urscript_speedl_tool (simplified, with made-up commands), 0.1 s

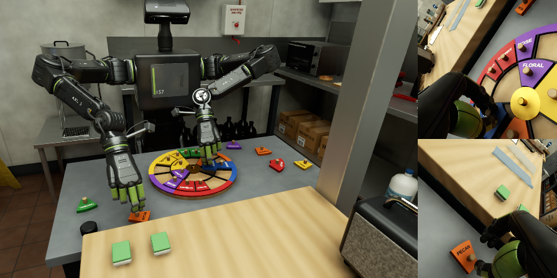R -184 461 562, 3 100 -5, 51 -5 -86, 27, tips 15 26 124, 24 68 125, 6 68 125, -10 40 66, -22 39 60. L 10 470 806, 18 98 -6, -5 7 100, 3, tips 15 -36 124, 24 -52 125, 6 -56 125, -11 -42 56, -22 -42 51. Base. Camera 522, 1 43 90, 100 -3 0

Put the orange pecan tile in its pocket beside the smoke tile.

right: speedl(in_tool([0.007, -0.012, 0.083, 0.00, 0.00, 0.00]), a=5)
right: rq_move(205)
right: set_thumb([0.000, 0.000, 0.000])
right: set_index([0.000, 0.000, 0.000])
right: set_middle([0.000, 0.000, 0.000])
right: set_ring([0.000, 0.000, 0.000])
right: set_little([0.000, 0.000, 0.000])
left: speedl(in_tool([0.010, -0.001, 0.009, -0.05, 0.00, 0.36]), a=5)
left: rq_move(255)
left: set_thumb([0.000, 0.000, 0.000])
left: set_index([0.000, 0.000, 0.000])
left: set_middle([0.000, 0.000, 0.000])
left: set_ring([0.000, 0.000, 0.000])
left: set_little([0.000, 0.000, 0.000])
set_base([0.000, 0.000, 0.00])
